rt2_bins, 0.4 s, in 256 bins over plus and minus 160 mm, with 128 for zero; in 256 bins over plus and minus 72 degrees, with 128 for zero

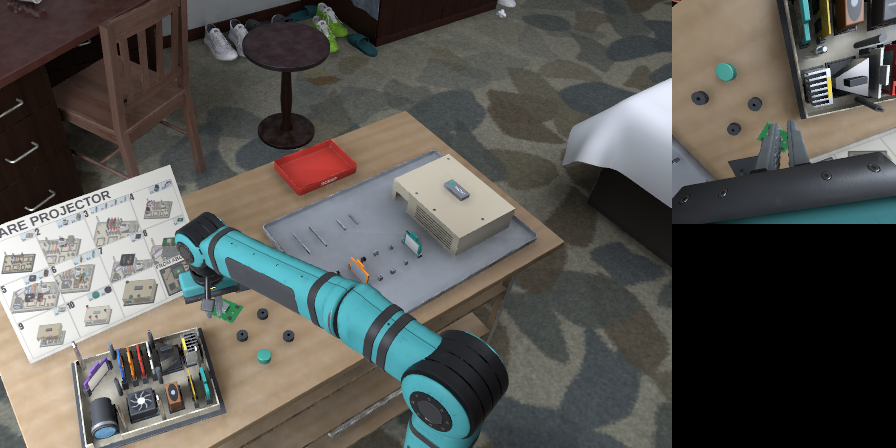R 606 -69 102, 0 -1 -100, 57 82 -1, 11. Camera -11 498 1216, 35 -60 -72, -83 -55 6

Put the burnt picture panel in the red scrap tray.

0 160 194 132 128 128 128 230
